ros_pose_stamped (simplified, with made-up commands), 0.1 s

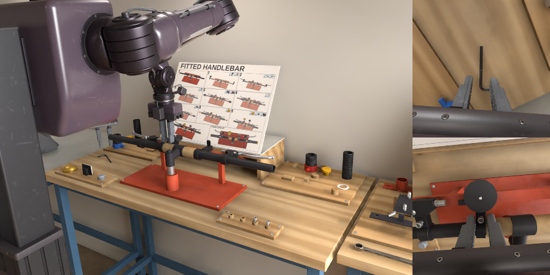R 459 21 134, 0 0 -100, 0 -100 0, 18. L 487 368 52, -5 -7 -100, -83 56 0, 27. Base. Camera -479 -784 545, 78 54 -32, 55 -83 -5
right_pose: {position: {x: 0.4589, y: 0.0213, z: 0.1342}, orientation: {x: 1.000, y: -0.001, z: 0.002, w: 0.000}}
right_gripper: {position: 0.0183}
left_pose: {position: {x: 0.4871, y: 0.3680, z: 0.0522}, orientation: {x: 0.466, y: -0.884, z: 0.019, w: 0.040}}
left_gripper: {position: 0.0266}
base: {forward: 0.0000, left: 0.0000, turn_left: 0.000}

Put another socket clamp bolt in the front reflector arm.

right_pose: {position: {x: 0.4592, y: 0.0217, z: 0.1371}, orientation: {x: 1.000, y: -0.001, z: 0.002, w: 0.001}}
left_pose: {position: {x: 0.4873, y: 0.3681, z: 0.0521}, orientation: {x: 0.466, y: -0.884, z: 0.018, w: 0.040}}
